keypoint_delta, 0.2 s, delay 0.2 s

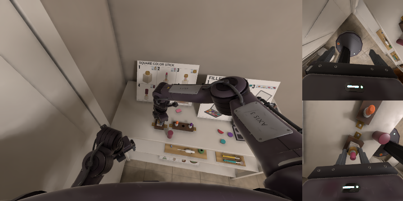R 55 733 395, 0 100 0, 37 0 -93, 38. L -133 617 153, 0 100 0, 84 0 54, 110. Base. Camera 1632, 0 80 61, 100 0 0

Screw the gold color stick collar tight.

R501500499514500465485500535 L500500500 B500500500
